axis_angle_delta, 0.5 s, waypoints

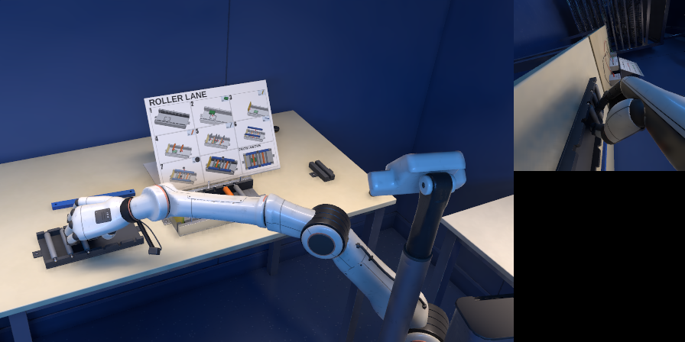R 474 813 27, 60 33 -73, -29 94 19, 6, tips 21 46 176, 30 85 178, 1 62 106, -14 58 94, -30 56 85. Base. Camera -768 633 1054, 81 -19 -55, -18 -98 7

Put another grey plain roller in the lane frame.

gripper: 0.3; thumb: 0.1 0.2 0.0; index: -0.3 -0.3 0.0; middle: 0.3 0.0 -0.1; ring: -0.1 -0.1 0.0; little: 0.0 0.0 0.0
base: 0.0 0.0 0.0
